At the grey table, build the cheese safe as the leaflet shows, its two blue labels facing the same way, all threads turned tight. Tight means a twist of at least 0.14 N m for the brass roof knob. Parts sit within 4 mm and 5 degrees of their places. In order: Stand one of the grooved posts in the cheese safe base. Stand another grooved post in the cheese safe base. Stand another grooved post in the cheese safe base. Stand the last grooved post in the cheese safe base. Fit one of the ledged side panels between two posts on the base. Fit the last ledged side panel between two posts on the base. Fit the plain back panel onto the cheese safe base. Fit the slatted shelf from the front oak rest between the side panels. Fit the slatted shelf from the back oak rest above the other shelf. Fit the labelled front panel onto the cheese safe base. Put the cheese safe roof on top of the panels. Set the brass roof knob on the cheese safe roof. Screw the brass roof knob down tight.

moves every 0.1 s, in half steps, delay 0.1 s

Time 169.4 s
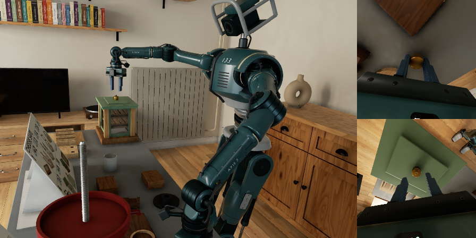C516 R411573659500600501593500463044e486516665 L516635400500600500559500581032e564536438

L500400502502500500500e545452489
L500390500
L502392500
L500404500
L500422500
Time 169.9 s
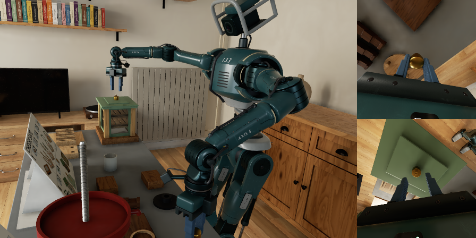C516 R411573659500600501593500463044e486516665 L516609400500600500559500581032e576527436

L500456500
hold
hold
L500500500
hold
B502497496
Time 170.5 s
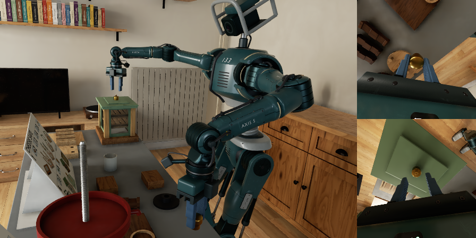C516 R411573659500600501593500463044e486516665 L516603400500600501559500581032e578526436

B504493490
B507488483
B509484476
B512480469
B514475463
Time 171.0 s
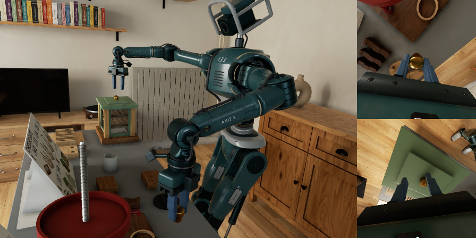C516 R413573676500600501590500457044e488516677 L500603410500600501564500576032e563526442

B516471457
B517468453
B519466449
R500500500 B520463445
B521461442
